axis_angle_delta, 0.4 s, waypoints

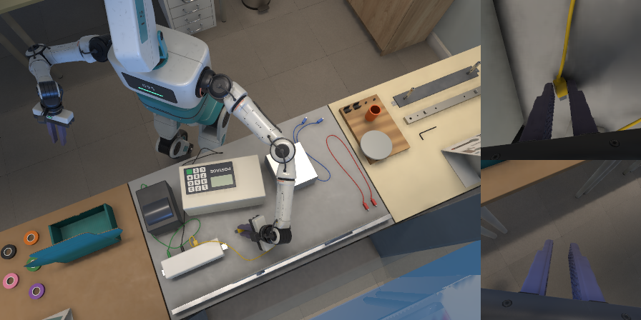R 409 -332 210, 42 -11 -90, 13 -97 18, 24. L 438 473 23, 2 -57 -82, 65 63 -42, 20. Base. Camera 624 563 1458, -31 -14 -94, -38 93 -1

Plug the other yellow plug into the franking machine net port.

left position: -0.1 -0.1 -0.1; rotation: -0.32 0.94 -0.14 0.3; gripper: 1.5
base: 0.0 0.0 0.0
